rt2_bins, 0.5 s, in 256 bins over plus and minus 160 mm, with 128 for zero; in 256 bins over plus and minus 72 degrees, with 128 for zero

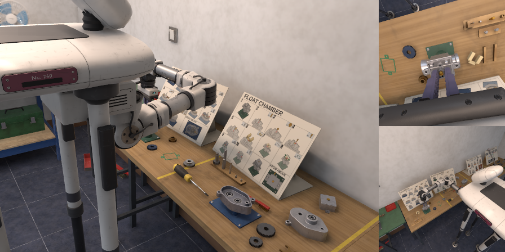R 566 404 138, 0 0 -100, 0 100 0, 14. Base. Camera -163 -848 753, 56 71 -43, 80 -60 6

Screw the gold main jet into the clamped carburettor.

0 133 122 128 128 128 128 222 128 128 128
